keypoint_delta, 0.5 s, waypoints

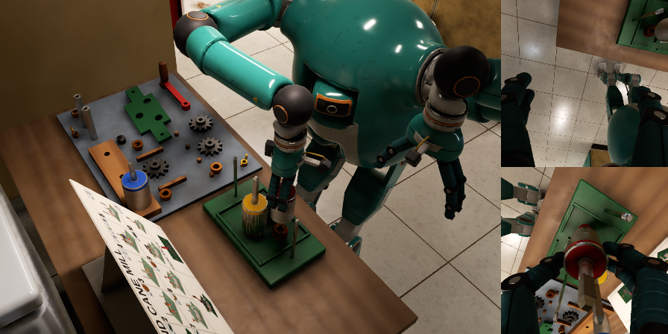R 84 759 647, 0 100 0, -37 0 -93, 43, tips 0 -30 145, 12 30 147, -12 30 147. L 300 622 555, 0 100 0, -70 0 71, 126, tips 0 75 145, 12 -74 147, -12 -74 147. Base. Camera 928, 1 73 69, 100 -2 0

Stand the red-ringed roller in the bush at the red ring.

R500516501495500486506500513t500533487i500475491m500475492 L501500501 B500500500
